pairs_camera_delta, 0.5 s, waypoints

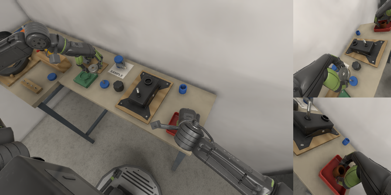R 148 115 652, 9 50 86, 27 -84 47, 29, tips 16 22 124, 23 68 126, 6 65 125, -10 43 56, -22 41 51. L -230 -130 669, 8 52 85, -87 45 -19, 37, tips 16 -19 124, 24 -71 126, 7 -71 126, -11 -43 56, -22 -42 51. Base. Camera 664, -8 -51 -85

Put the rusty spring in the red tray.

R: position x=+0 y=+2 z=+1 rotation rx=-0.3 ry=-0.1 rz=+0.2 grip=+13 thumb thumb_x=+0 thumb_y=-8 thumb_z=+0 index index_x=+0 index_y=+9 index_z=+0 middle middle_x=+0 middle_y=+10 middle_z=+0 ring ring_x=+0 ring_y=-1 ring_z=+2 little little_x=+0 little_y=+0 little_z=+1 | L: position x=+0 y=+0 z=+0 grip=-15 thumb thumb_x=+2 thumb_y=-25 thumb_z=-6 index index_x=-2 index_y=+12 index_z=-3 middle middle_x=+0 middle_y=+12 middle_z=-4 ring ring_x=+0 ring_y=+0 ring_z=+0 little little_x=+1 little_y=+1 little_z=+0 | base forward=+0 left=+0 turn_left=+0.0
